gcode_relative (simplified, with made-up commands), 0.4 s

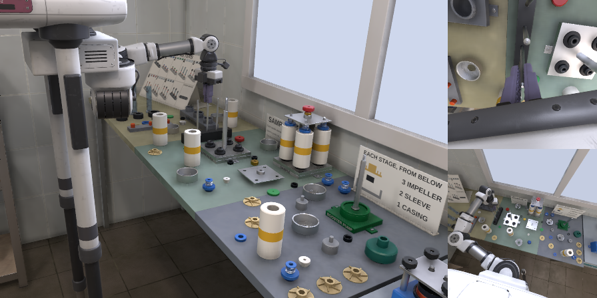R 705 310 176, 1 0 -100, 34 -94 1, 7. Base. Camera -38 -1109 588, 47 80 -36, 87 -49 4

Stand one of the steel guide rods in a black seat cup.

G91 G1 X-12.8 Y-14.7 Z53.6 A0.0 B0.0 C0.8 S6.3
